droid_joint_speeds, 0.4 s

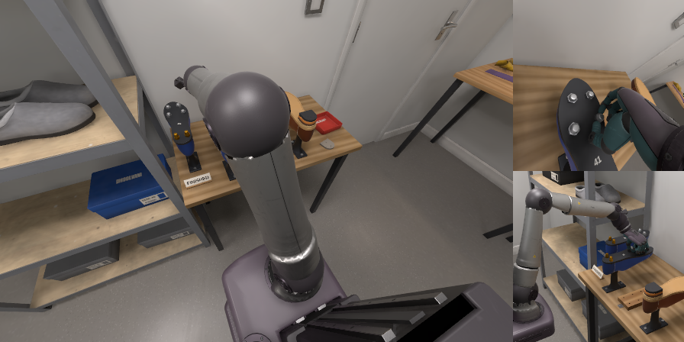R joints -24 23 -22 87 -27 51 67, 605 -10 167, 0 0 -100, 66 -75 0, 8, tips 19 31 106, 18 63 108, 7 44 64, -10 41 57, -22 41 52. Torso joints 509. Base. Camera 11 125 627, 56 -25 -79, -40 -91 0

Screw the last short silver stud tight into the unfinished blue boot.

[0.99, -0.14, 0.80, 0.14, 1.01, -0.54, -2.34, 0.87, -0.001, 0.000, -0.003, -0.001, 0.003, 0.000, 0.000, 0.000, 0.000, 0.000, 0.000, 0.000, 0.000, 0.000, 0.000, 0.000, 0.000, 0.000, 0.000]
